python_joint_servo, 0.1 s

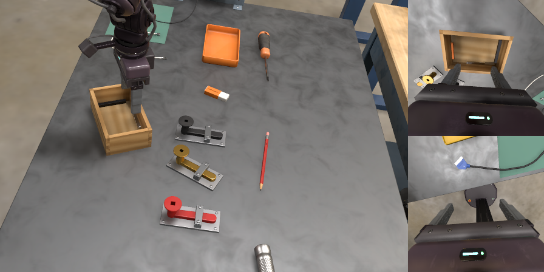R joints 151 8 -104 114 -54 52 -154, 303 53 256, 0 0 -100, 0 -100 0, 110. L joints -15 119 -13 88 -62 28 130, 390 583 85, 0 0 -100, -56 83 0, 72. Torso joints 720. Camera 625 -108 743, -6 69 -72, 97 22 13
right.servo_j([2.636, 0.136, -1.821, 1.998, -0.942, 0.904, -2.683])
right.gripper.move(0.110)
left.servo_j([-0.254, 2.071, -0.219, 1.541, -1.075, 0.495, 2.276])
left.gripper.move(0.072)
torso.move(0.720)

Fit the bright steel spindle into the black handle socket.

right.servo_j([2.635, 0.134, -1.821, 1.996, -0.942, 0.905, -2.684])
left.servo_j([-0.305, 2.039, -0.200, 1.535, -1.045, 0.461, 2.285])
